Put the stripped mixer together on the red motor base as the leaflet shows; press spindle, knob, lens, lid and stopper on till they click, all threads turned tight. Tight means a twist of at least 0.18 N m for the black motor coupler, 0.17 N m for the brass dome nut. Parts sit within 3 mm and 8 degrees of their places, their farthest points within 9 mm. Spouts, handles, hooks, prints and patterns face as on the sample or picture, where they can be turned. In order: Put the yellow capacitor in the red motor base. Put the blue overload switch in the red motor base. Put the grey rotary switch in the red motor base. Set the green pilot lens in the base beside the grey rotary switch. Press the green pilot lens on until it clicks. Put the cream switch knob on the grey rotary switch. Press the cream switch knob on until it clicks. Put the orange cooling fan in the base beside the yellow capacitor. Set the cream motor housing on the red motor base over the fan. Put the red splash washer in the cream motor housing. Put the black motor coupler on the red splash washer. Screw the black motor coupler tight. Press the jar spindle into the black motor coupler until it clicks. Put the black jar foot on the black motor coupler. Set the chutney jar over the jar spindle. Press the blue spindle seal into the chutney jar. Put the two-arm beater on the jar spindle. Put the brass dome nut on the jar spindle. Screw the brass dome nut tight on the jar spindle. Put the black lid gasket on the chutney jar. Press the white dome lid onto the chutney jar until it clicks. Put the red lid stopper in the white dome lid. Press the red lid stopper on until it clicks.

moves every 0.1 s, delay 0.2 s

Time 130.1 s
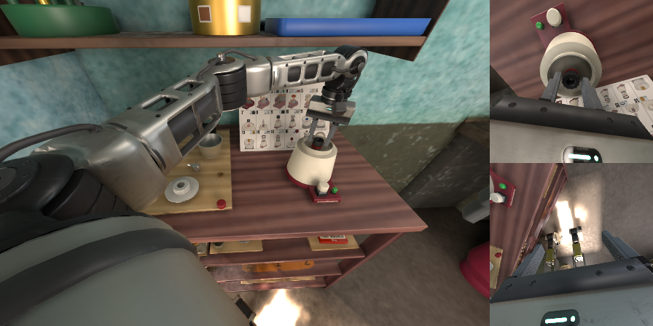C542 R584551268500600500574500433110e612506202 L559577358499600500405500531039e492527336 E542542

L500500500501444500500
L500500500500444499500
L500500500500445499500
L500500500500445500500
L500500500500445500500
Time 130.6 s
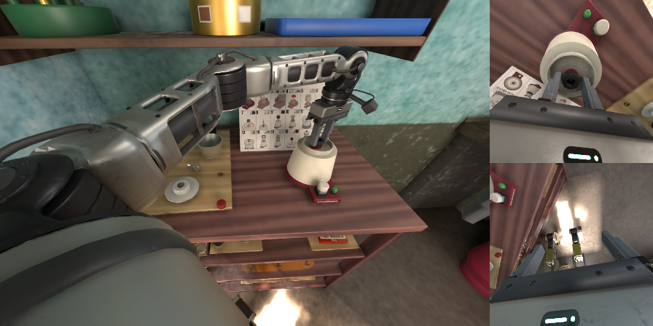C542 R584551268500600500574500433110e612506202 L559577358500600500424500435039e491527336 E542542

L500500500500445500500
L500500500500445500500e500495499
L500500500500444500500
L500499500500444500500
L500500500500445500500
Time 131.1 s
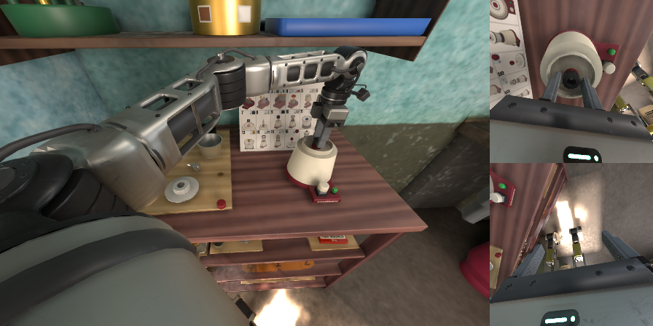C542 R584550268500600500574500433110e612506202 L559577358500600500514500401039e491525335 E542542

L500500500500445500500
L500500500500445500500
L500500500500445500500
L500500500500445500500
L500500500500445500500
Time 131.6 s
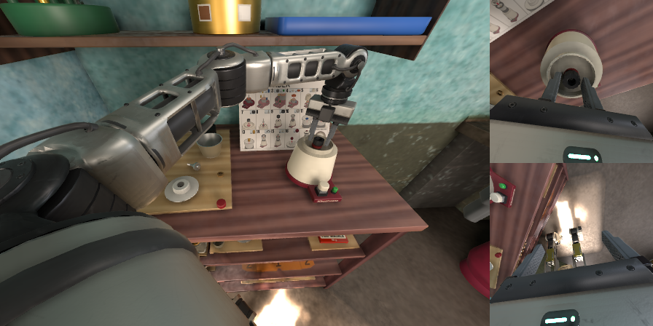C542 R584550268500600500574500433110e612506202 L559577358500600500592500460039e491525336 E542542

L500500500500444500500
L500500500500444500500
L500500500500445501500
L500500500500445501500
L500500500500445500500
